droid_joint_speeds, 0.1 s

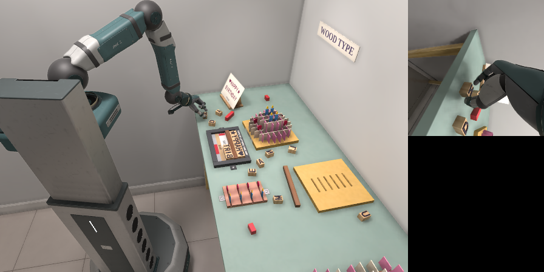R joints 40 66 112 -50 -51, 463 -359 32, 0 -61 -79, 100 -3 3, 23, tips 15 21 125, 15 73 125, 7 43 74. Torso joints 817. Base. Camera -613 -542 824, 74 13 -66, 13 -99 -5

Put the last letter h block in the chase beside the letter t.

[0.00, 0.04, -0.03, -0.01, 0.00, 0.84, -0.004, 0.013, -0.001, -0.004, -0.009, -0.001, 0.000, 0.000, 0.000, 0.000, 0.000, 0.000, 0.00]
